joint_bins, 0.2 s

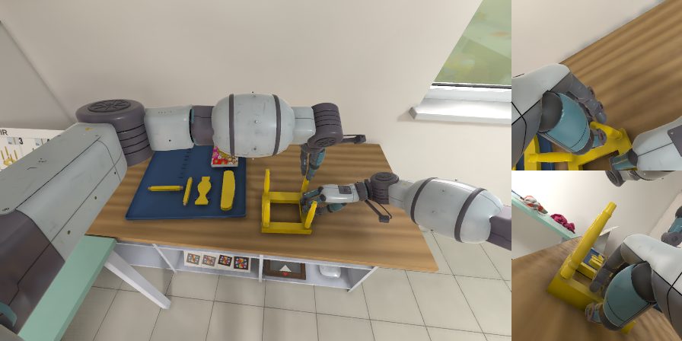R joints 80 52 -91 84 -21 52 70, 631 -140 35, -2 57 -82, -5 82 57, 18, tips 21 39 153, 30 77 154, 6 77 154. L joints 99 18 -91 97 51 -86 89, 699 -118 158, -17 -3 -98, -98 -13 18, 7, tips 21 -44 153, 34 -72 154, 10 -72 155. Torso joints 496. Base. Head 6 46. Camera 184 9 684, 69 7 -72, 10 -99 0

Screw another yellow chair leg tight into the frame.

127 127 128 127 128 128 127 7 128 128 128 128 128 128 128 128 128 120 112 137 112 131 82 205 0 128 131 128 128 128 128 127 125 128 129 128 128 128 128 128
